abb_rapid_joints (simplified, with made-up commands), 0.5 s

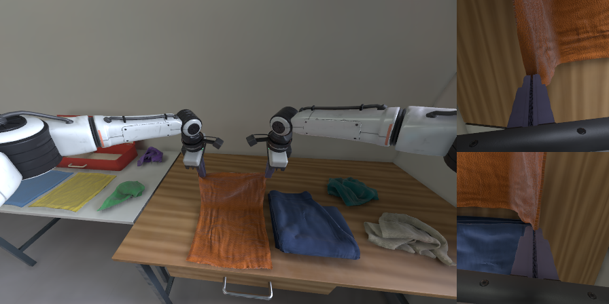R joints 107 16 -115 70 99 -66 -38, 634 -107 996, 30 0 -95, 95 0 30, 2. L joints 101 25 -106 73 89 -70 -41, 634 157 981, 30 0 -95, -95 1 -30, 2. Torso joints 395. Base. Head 5 32. Camera 159 8 1386, 84 8 -53, 9 -100 0
T_ROB_R: MoveAbsJ [107.0,16.3,-115.4,69.8,98.6,-65.9,-37.9], v10, fine, tool0;
T_ROB_R: g_MoveTo 2.5;
T_ROB_L: MoveAbsJ [100.6,25.3,-106.3,73.3,89.4,-69.8,-41.3], v10, fine, tool0;
T_ROB_L: g_MoveTo 2.3;
Set_torso [394.9];
Set_base [0.0,0.0,0.0];
Set_head [5.1,32.0];

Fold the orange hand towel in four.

T_ROB_R: MoveAbsJ [107.8,18.6,-116.7,76.6,95.0,-63.0,-32.5], v60, fine, tool0;
T_ROB_R: g_MoveTo 0.0;
T_ROB_L: MoveAbsJ [100.6,27.5,-107.4,79.2,85.9,-67.8,-36.5], v50, fine, tool0;
T_ROB_L: g_MoveTo 0.0;
Set_base [0.0,-0.1,0.0];
